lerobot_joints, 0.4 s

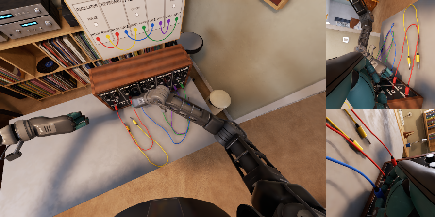R joints 42 15 -59 94 -128 55 120, 517 115 909, 53 16 -83, -29 96 0, 4, tips 18 33 106, 19 59 108, 6 45 63, -11 44 55. L joints 85 112 -89 136 128 -45 -107, 381 329 1078, 65 -10 -75, 14 99 -1, 14, tips 17 -27 107, 17 -67 108, 6 -43 75, -10 -40 66. Torso joints 457. Base. Head -5 68. Camera 216 -5 1516, 37 -3 -93, -8 -100 0
{"right_j1.pos": 42.0, "right_j2.pos": 14.6, "right_j3.pos": -59.5, "right_j4.pos": 93.6, "right_j5.pos": -127.7, "right_j6.pos": 55.4, "right_j7.pos": 120.4, "right_grip.pos": 4, "right_thumb_x.pos": 18.3, "right_thumb_y.pos": 33.0, "right_thumb_z.pos": 106.0, "right_index_x.pos": 18.5, "right_index_y.pos": 59.1, "right_index_z.pos": 107.6, "right_middle_x.pos": 6.4, "right_middle_y.pos": 45.1, "right_middle_z.pos": 62.6, "right_ring_x.pos": -10.6, "right_ring_y.pos": 43.5, "right_ring_z.pos": 55.2, "left_j1.pos": 84.6, "left_j2.pos": 112.3, "left_j3.pos": -88.9, "left_j4.pos": 135.6, "left_j5.pos": 127.8, "left_j6.pos": -44.7, "left_j7.pos": -107.1, "left_grip.pos": 14, "left_thumb_x.pos": 17.2, "left_thumb_y.pos": -26.7, "left_thumb_z.pos": 106.6, "left_index_x.pos": 17.5, "left_index_y.pos": -67.4, "left_index_z.pos": 107.7, "left_middle_x.pos": 6.3, "left_middle_y.pos": -43.3, "left_middle_z.pos": 74.6, "left_ring_x.pos": -10.2, "left_ring_y.pos": -40.1, "left_ring_z.pos": 66.4, "t1.pos": 457.5, "forward.pos": 0.0, "left.pos": 0.0, "turn_left.pos": 0.0, "pan.pos": -4.7, "tilt.pos": 68.1}

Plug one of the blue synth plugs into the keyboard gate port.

{"right_j1.pos": 40.1, "right_j2.pos": 16.3, "right_j3.pos": -59.6, "right_j4.pos": 97.2, "right_j5.pos": -129.4, "right_j6.pos": 54.8, "right_j7.pos": 121.7, "right_grip.pos": 10, "right_thumb_x.pos": 18.3, "right_thumb_y.pos": 29.6, "right_thumb_z.pos": 106.5, "right_index_x.pos": 17.8, "right_index_y.pos": 63.3, "right_index_z.pos": 107.6, "right_middle_x.pos": 6.4, "right_middle_y.pos": 44.1, "right_middle_z.pos": 67.1, "right_ring_x.pos": -10.6, "right_ring_y.pos": 42.5, "right_ring_z.pos": 59.2, "left_j1.pos": 84.6, "left_j2.pos": 112.3, "left_j3.pos": -88.9, "left_j4.pos": 135.5, "left_j5.pos": 127.8, "left_j6.pos": -44.7, "left_j7.pos": -107.1, "left_grip.pos": 14, "left_thumb_x.pos": 17.3, "left_thumb_y.pos": -26.3, "left_thumb_z.pos": 106.7, "left_index_x.pos": 17.7, "left_index_y.pos": -67.1, "left_index_z.pos": 108.3, "left_middle_x.pos": 5.6, "left_middle_y.pos": -43.3, "left_middle_z.pos": 74.0, "left_ring_x.pos": -10.2, "left_ring_y.pos": -40.1, "left_ring_z.pos": 66.4, "t1.pos": 457.4, "forward.pos": 0.0, "left.pos": 0.0, "turn_left.pos": 0.0, "pan.pos": -4.7, "tilt.pos": 68.1}
